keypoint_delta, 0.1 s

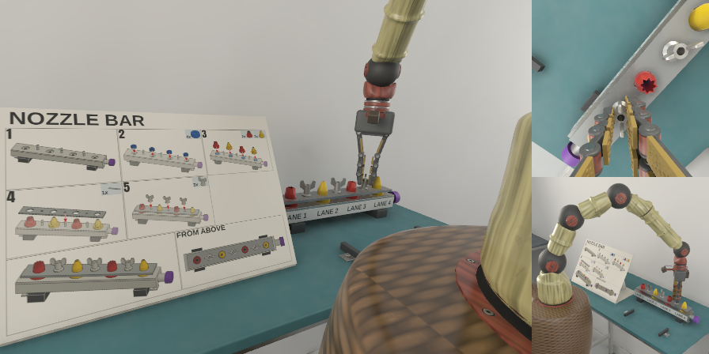R 286 177 747, 0 100 0, -94 0 35, 13. Base. Camera 289, 1 25 97, 100 -6 0

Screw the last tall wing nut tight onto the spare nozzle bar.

R499500501488500489512500507 B500500500
